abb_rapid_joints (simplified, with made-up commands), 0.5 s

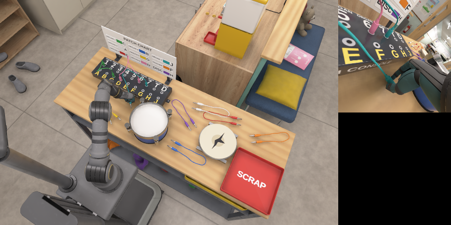R joints -22 48 16 86 -55 66 128, 506 173 24, 0 0 -100, 47 -88 0, 5, tips 13 27 105, 13 52 105, 5 36 62. Torso joints 581. Base. Camera 10 -379 1259, 39 22 -89, 48 -88 0
MoveAbsJ [-22.1,47.6,16.3,86.3,-55.4,65.8,128.5], v10, fine, tool0;
g_MoveTo 5.2;
Set_thumb [13.0,26.5,104.6];
Set_index [13.0,52.4,105.5];
Set_middle [5.4,36.2,62.0];
Set_torso [581.0];
Set_base [0.0,0.0,0.0];

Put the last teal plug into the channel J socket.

MoveAbsJ [-22.1,47.7,16.3,86.1,-55.4,65.8,128.5], v10, fine, tool0;
g_MoveTo 0.2;
Set_thumb [15.4,50.6,95.0];
Set_index [17.3,28.4,94.9];
Set_middle [5.4,36.2,59.0];
Set_base [0.0,-0.1,0.0];
